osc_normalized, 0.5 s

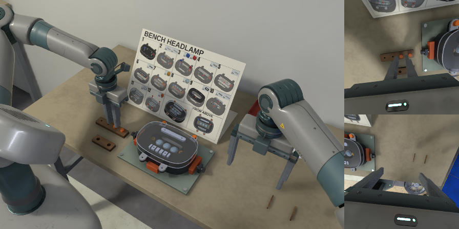R 502 -280 167, 0 0 -100, 10 -99 0, 128. L 462 238 50, 1 -1 -100, 11 -99 1, 23. Camera -15 -396 840, 57 44 -70, 63 -78 2

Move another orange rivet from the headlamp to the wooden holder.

[0.001, -0.002, -0.001, 0.000, 0.000, 0.000, -1.00, 0.248, -0.549, 0.213, 0.000, 0.000, 0.000, 0.63]
